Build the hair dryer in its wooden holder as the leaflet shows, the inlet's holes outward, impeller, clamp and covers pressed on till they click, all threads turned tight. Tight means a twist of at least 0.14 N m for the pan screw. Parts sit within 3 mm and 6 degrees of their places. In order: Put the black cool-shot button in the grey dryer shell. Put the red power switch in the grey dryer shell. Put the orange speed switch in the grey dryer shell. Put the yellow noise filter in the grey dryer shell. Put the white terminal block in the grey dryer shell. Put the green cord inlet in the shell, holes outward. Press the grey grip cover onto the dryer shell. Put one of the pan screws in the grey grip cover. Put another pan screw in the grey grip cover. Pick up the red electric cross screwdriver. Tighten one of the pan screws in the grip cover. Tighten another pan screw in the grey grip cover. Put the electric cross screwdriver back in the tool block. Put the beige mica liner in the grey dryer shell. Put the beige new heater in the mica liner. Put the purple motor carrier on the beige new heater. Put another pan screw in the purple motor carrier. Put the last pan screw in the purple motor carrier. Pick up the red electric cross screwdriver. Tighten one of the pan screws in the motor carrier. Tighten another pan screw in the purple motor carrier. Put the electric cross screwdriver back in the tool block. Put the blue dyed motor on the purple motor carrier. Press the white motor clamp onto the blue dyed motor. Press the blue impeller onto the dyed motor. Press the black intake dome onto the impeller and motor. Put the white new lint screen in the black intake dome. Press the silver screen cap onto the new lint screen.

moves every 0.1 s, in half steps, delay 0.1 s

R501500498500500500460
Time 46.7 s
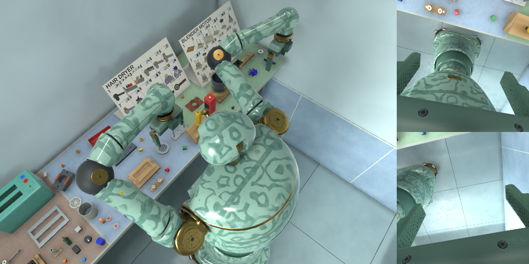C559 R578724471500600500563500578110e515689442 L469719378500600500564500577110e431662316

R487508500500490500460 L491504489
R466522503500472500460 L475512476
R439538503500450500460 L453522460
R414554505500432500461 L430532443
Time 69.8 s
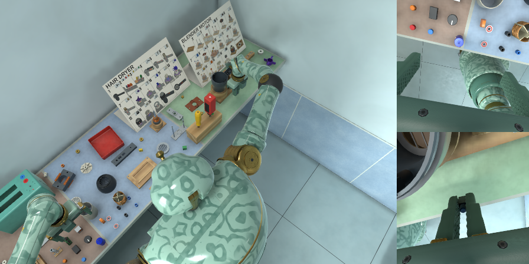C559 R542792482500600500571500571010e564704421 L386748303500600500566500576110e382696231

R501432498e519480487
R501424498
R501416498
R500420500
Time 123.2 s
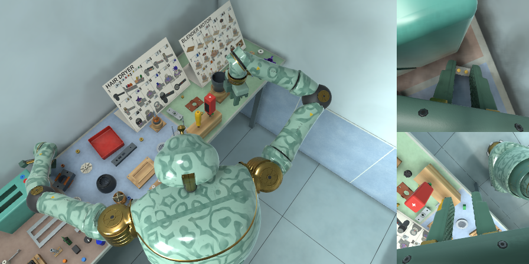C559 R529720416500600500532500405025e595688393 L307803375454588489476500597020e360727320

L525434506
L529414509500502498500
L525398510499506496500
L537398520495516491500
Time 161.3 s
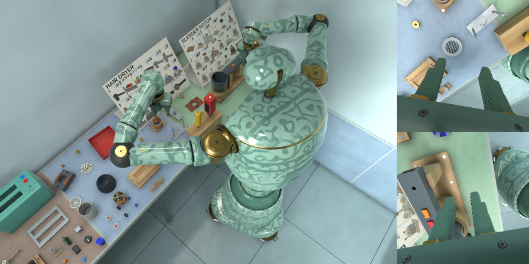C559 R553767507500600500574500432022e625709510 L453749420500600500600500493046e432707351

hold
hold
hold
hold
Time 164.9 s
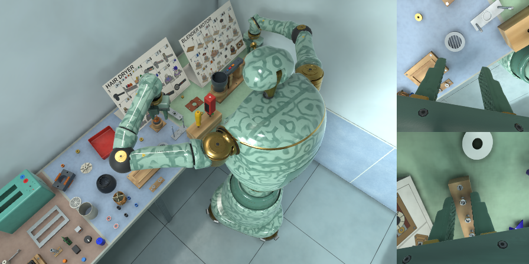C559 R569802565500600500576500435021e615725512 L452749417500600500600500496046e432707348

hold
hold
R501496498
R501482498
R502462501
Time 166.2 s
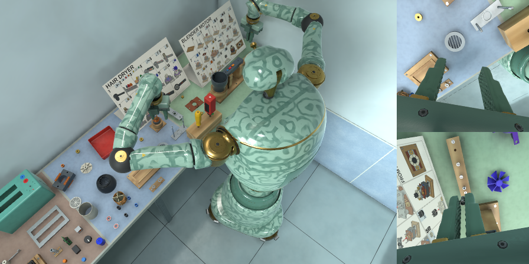C559 R560766551500600501576501435008e622709511 L452749417500600500600500496046e432707348

R431478393
R431478393
R431480393
R433480394
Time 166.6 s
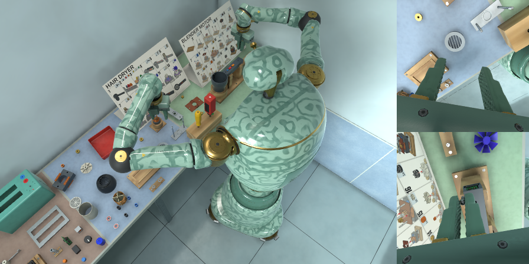C559 R546761529500600501576501435008e618706512 L452749417500600500600500496046e432707348

R436486401
R442496411500502500500
R455514428
R467526448
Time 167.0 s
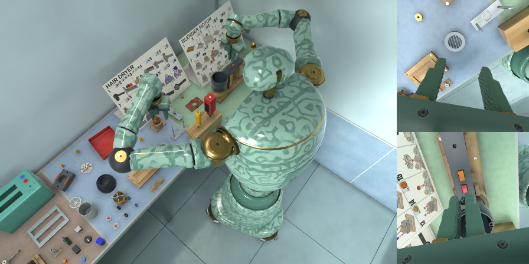C559 R533759509500600501575501434008e607705513 L452749417500600500600500496046e432707348

R481536469
R491540484
R497526494
R499510497
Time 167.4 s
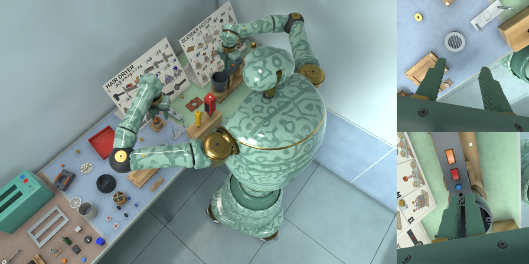C559 R529767503500600501575500434008e601709513 L452749417500600500600500496046e432707348

hold
hold
R497508501497498501500
R492518502
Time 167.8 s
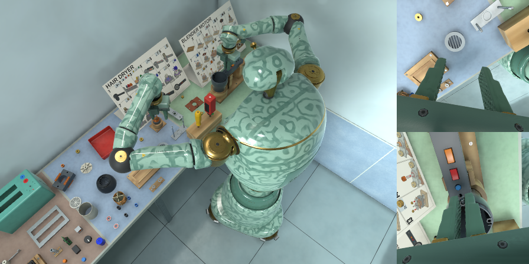C559 R529768503500600501575501434008e601710513 L452749417500600500600500496046e432707348

R493522501500498500500
R498520499
R501510498
hold
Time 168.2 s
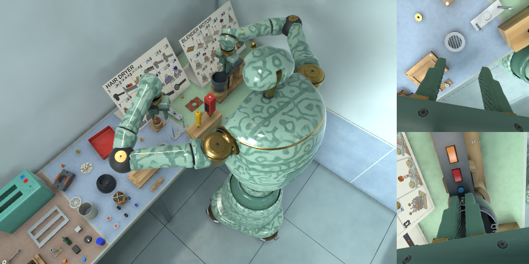C559 R528772503500600500576500435008e600712513 L452749417500600500600500496046e432707348

hold
R500502500
R500506500
hold
hold
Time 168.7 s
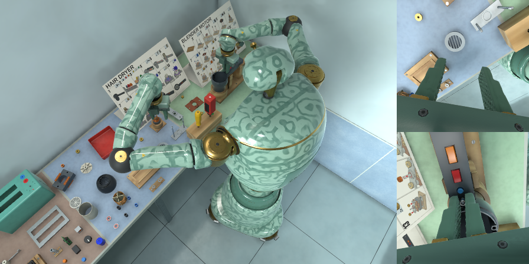C559 R528773503500600500576500435008e600713513 L452749417500600500600500496046e432707348

hold
R500500500500500500514
hold
R501498498
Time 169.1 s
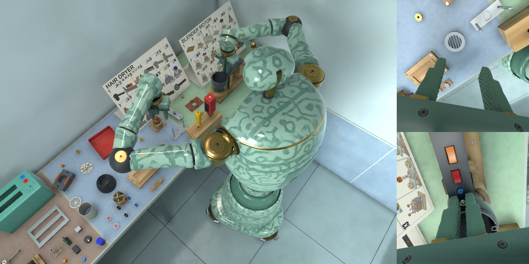C559 R528773503500600500576500435022e600713513 L452749417500600500600500496046e432707348

hold
hold
hold
R501490503
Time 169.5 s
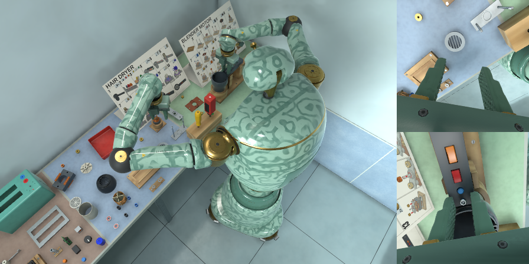C559 R528773503500600500576500435022e600713513 L452749417500600500600500496046e432707348

R504470505
R510462515
R521468532
R530480544
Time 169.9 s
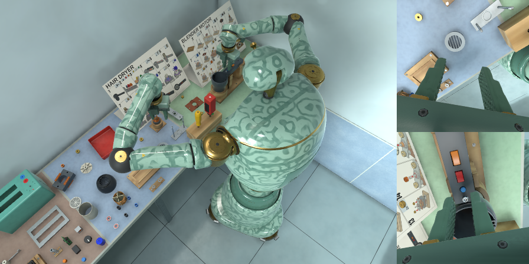C559 R529767506500600500576500435022e601710513 L452749417500600500600500496046e432707348

R535488549
R536494552
R536498554
R542498564
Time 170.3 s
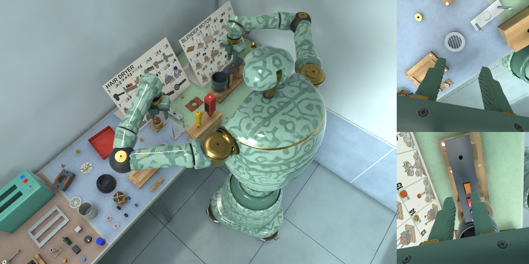C559 R537765517500600500576500435022e609708513 L452749417500600500600500496046e432707348

R553498582
R563500594
R567500598
R566506600
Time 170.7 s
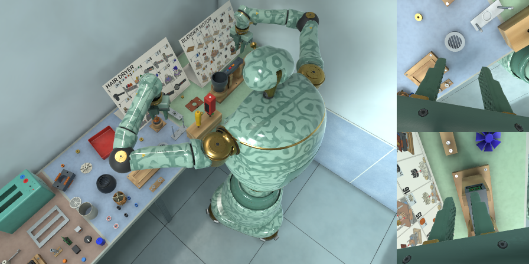C559 R548765535500600499576500435022e617708512 L452749417500600500600500496046e432707348

R563520596
R553542582
R539564558
R523582533
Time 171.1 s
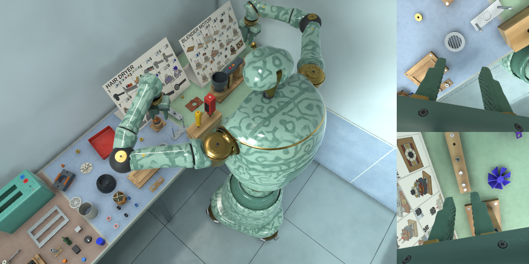C559 R561772554500600499576500435022e620710512 L452749417500600500600500496046e432707348

R508590514
R503586504
R500570500
R498546499
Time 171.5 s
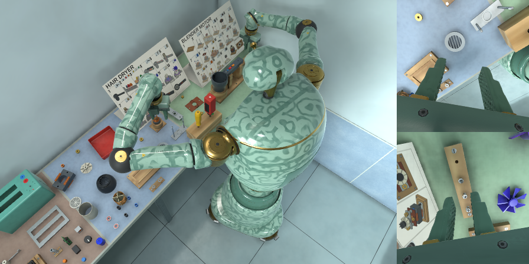C559 R563790557500600499576499435022e618718512 L452749417500600500600500496046e432707348

hold
hold
R501498498
hold
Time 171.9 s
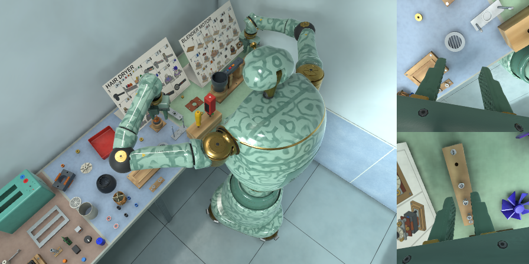C559 R563794557500600500576500435022e617721512 L452749417500600500600500496046e432707348

R504508502
R509520509
R509530512
R509534509
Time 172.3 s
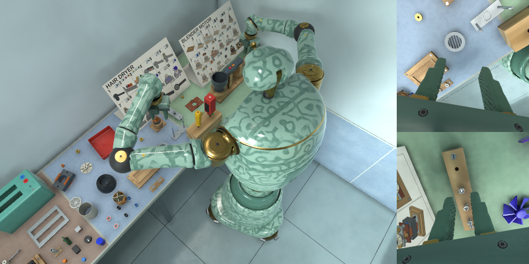C559 R564797558500600500576500435022e617722512 L452749417500600500600500496046e432707348

R505524503
R503510499
hold
hold
R500500500500500500485
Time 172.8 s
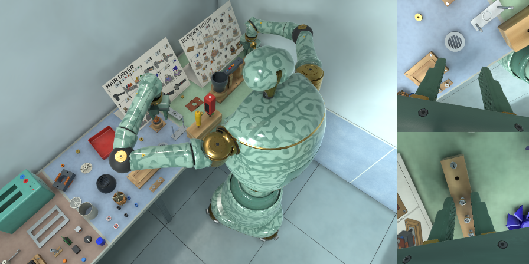C559 R565802559500600500576500435022e615724512 L452749417500600500600500496046e432707348

hold
hold
hold
R501496498
R499482497
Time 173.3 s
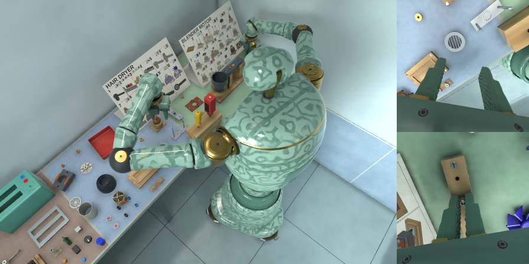C559 R565802559500600500576500435008e615724512 L452749417500600500600500496046e432707348

R500462500
R500432500
R499408497
R493392487
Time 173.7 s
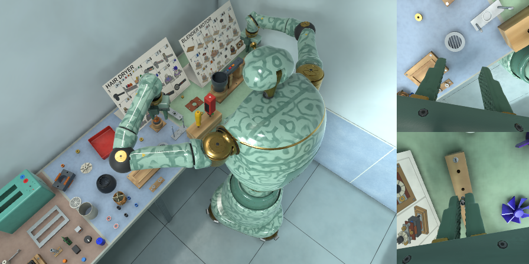C559 R565791559500600500576500435008e617720512 L452749417500600500600500496046e432707348

R486390472
R471406445
R458430422
R454456413
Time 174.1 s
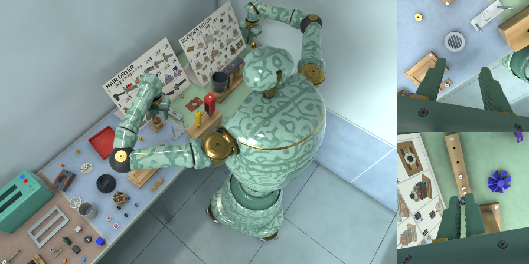C559 R560770551500600500576501435008e621711511 L452749417500600500600500496046e432707348

R456476419
R461488430
R468492439
R472496443
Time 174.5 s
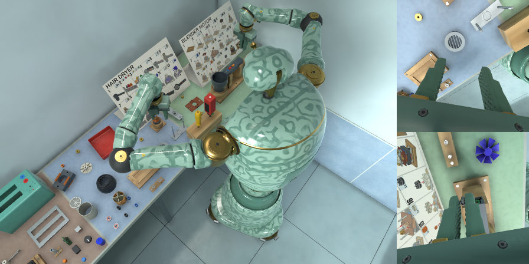C559 R551765535500600500576500435008e620708511 L452749417500600500600500496046e432707348

R472502448
R476512457
R483520468
R494516483
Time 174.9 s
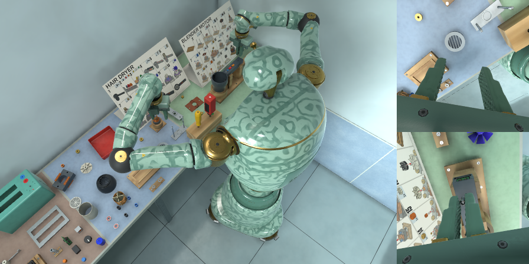C559 R546766525500600500576500435008e618708512 L452749417500600500600500496046e432707348

hold
hold
hold
R501510498500502500500
R503520499
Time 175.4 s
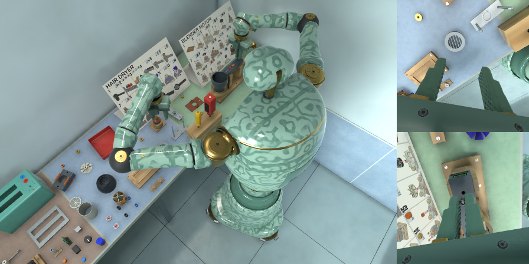C559 R545768523500600500576500435008e617709512 L452749417500600500600500496046e432707348

R503522499500502500500
R501518498
hold
R500502500
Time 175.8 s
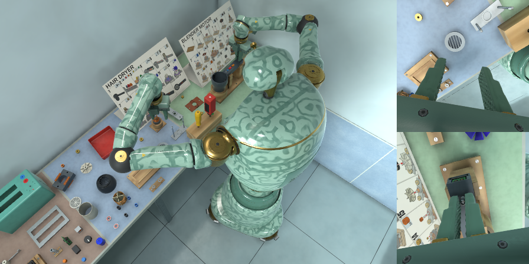C559 R545772523500600500575500434008e617711512 L452749417500600500600500496046e432707348

hold
hold
R501502498
R501506498
hold
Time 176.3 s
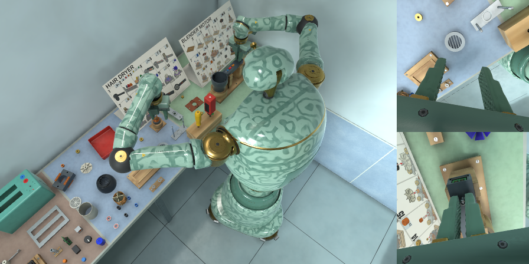C559 R545773523500600500575500434008e617712512 L452749417500600500600500496046e432707348

hold
hold
R500500500500500500526
hold
hold
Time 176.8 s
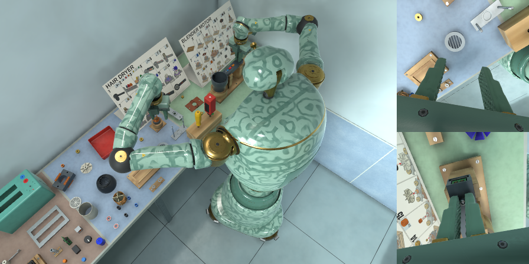C559 R545773523500600500575500434017e617712512 L452749417500600500600500496046e432707348

hold
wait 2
R499488497
R498468495
R494456483
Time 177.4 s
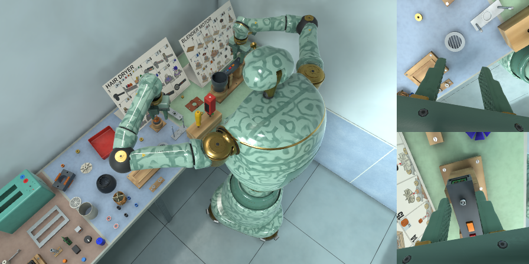C559 R545772523500600500575500434034e617712512 L452749417500600500600500496046e432707348

R484458466
R478466453
R473474449
R474478444500502500500
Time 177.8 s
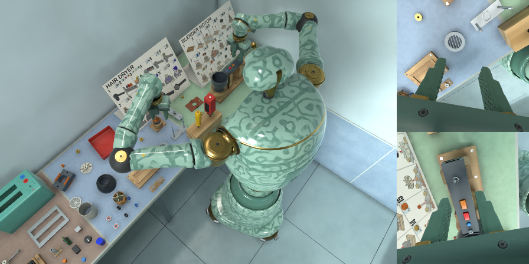C559 R542764517500600500575500434034e615708512 L452749417500600500600500496046e432707348

R473480442
R465478431
R455472411
R449468397
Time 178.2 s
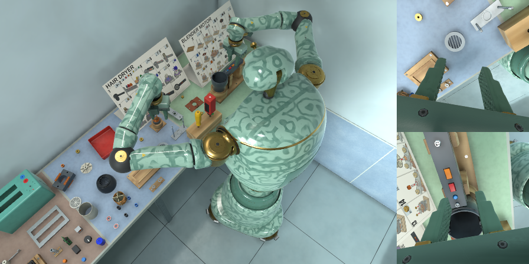C559 R536760504500600500575500433034e608706513 L452749417500600500600500496046e432707348

R448468391500502500500
R446468390
R445468392
R448468396
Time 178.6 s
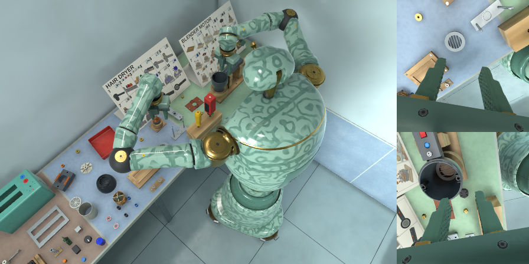C559 R524753481500600501574500433034e590702511 L452749417500600500600500496046e432707348

R452470401
R459474413499502502500
R465480431
R470486442
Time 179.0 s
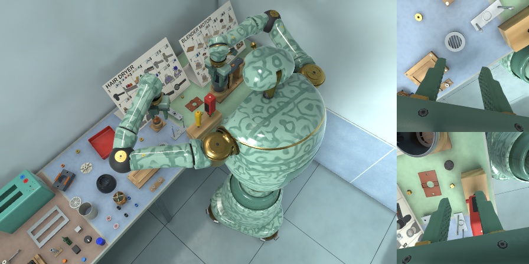C559 R514746460500600501574501432034e571698504 L452749417500600500600500496046e432707348

R473490446
R475500450
R480514457
R488516473
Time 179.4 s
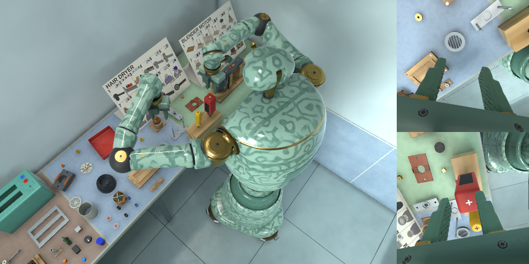C559 R508745448500600501573500432034e560697498 L452749417500600500600500496046e432707348

R495508488
hold
hold
R502500501500500500524
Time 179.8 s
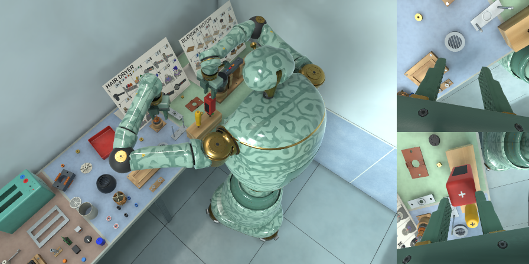C559 R506747444500600500573500432034e557699496 L452749417500600500600500496046e432707348

hold
hold
hold
R500500500
R498512499
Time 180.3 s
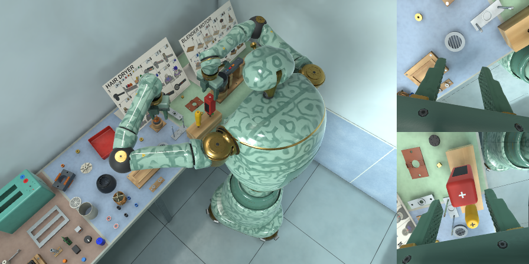C559 R506747445500600500573500432058e557699496 L452749417500600500600500496046e432707348

R499526497498502499500
R501536498
R500540500
R500546500
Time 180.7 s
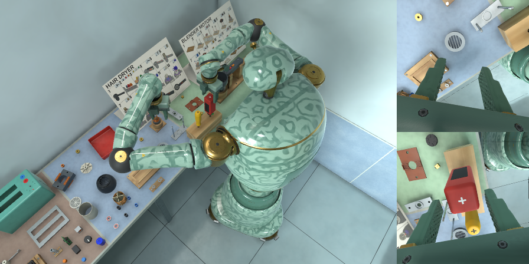C559 R506753444500600500573499431058e556702496 L452749417500600500600500496046e432707348

R501548498
R501546498
R501538498
R503522499
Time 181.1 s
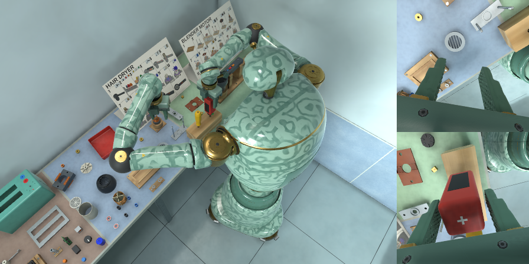C559 R505763444500600500573500431058e556708497 L452749417500600500600500496046e432707348

hold
R500500500
hold
R500498500500500500460
R500498500500500500460
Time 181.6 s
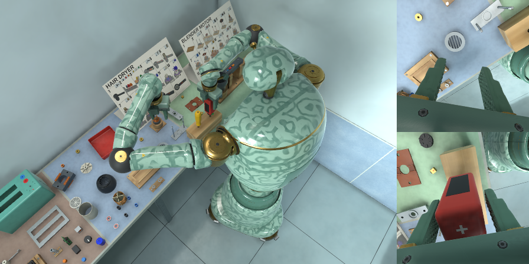C559 R505765444500600500573500431058e556710497 L452749417500600500600500496046e432707348

R500498500500500500460
R500500500502500501490
R500496500502500501490
R500476500500500500490
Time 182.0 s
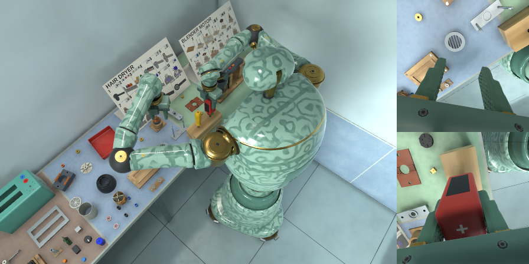C559 R505765444500600500573500431042e556710497 L452749417500600500600500496046e432707348

R500452500
R503434499
R503424499
R502418501e506456497
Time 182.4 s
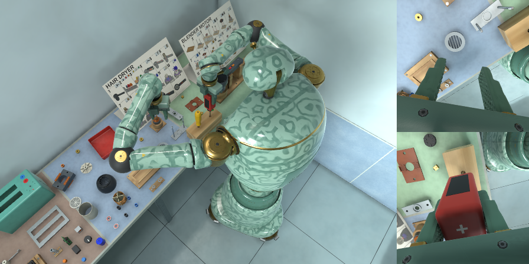C559 R506755444500600500573499431042e556704497 L452749417500600500600500496046e432707348

R502416505
R509408525
R520402550
R532420579
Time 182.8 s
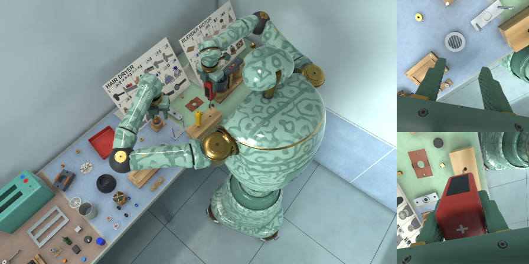C559 R507736448500600500573499431042e559693496 L451749417500600500600500496046e432707348

R540446602
R544464615
R546474616502500501500
R543478608
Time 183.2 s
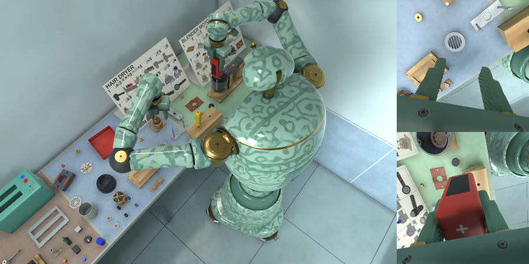C559 R515725470500600499573499431042e576685502 L452749417500600500600500496046e432707348

R539480599
R532484584
R526490569
R524494561
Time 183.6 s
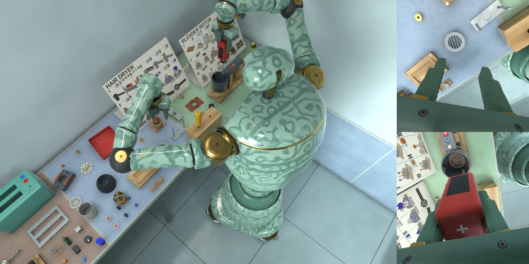C559 R523721490499600500573500432042e591683506 L452749417500600500600500496046e432707348

R523498558
R519510549
R515518535
R508514518
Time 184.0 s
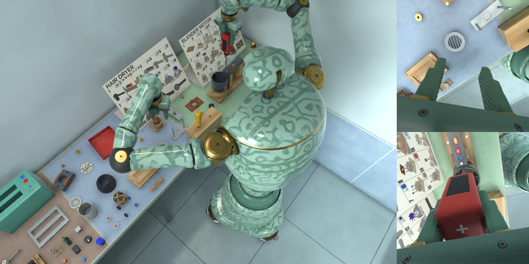C559 R527723502500600500573500431042e598683507 L452749417500600500600500496046e432707348

hold
hold
hold
hold
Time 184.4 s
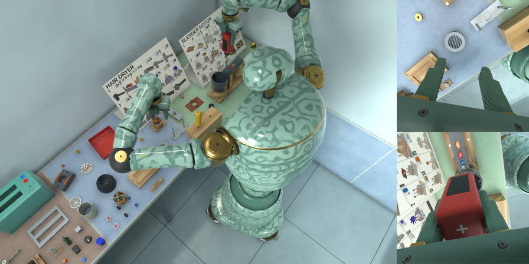C559 R528724503500600500573500432042e599684507 L452749417500600500600500496046e432707348

R501510498
R500524496
R502526496
R501518498
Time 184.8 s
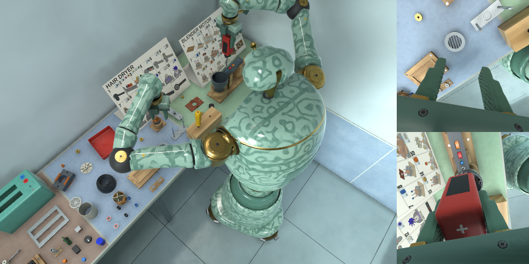C559 R528728503500600500573500432042e599686508 L452749417500600500600500496046e432707348

R501514498
R501514498
R501516498
R501518498e499518506
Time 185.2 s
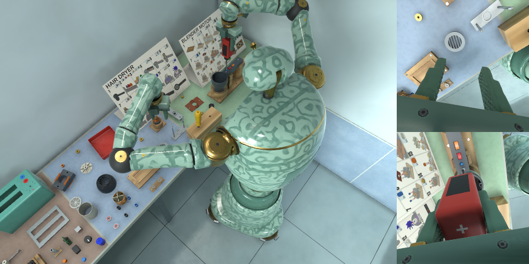C559 R528732503500600500573500431042e599688509 L452749417500600500600500496046e432707348

R501518498
hold
R501518503
hold
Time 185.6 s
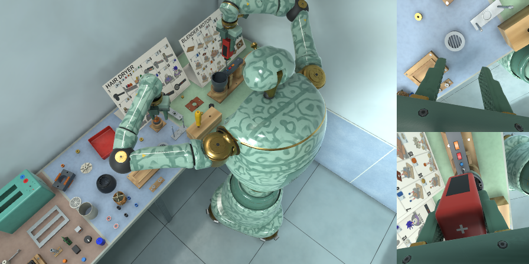C559 R528732503500600501573501431042e599689509 L452749417500600500600500496046e432707348

hold
R502518501498500499500
hold
hold
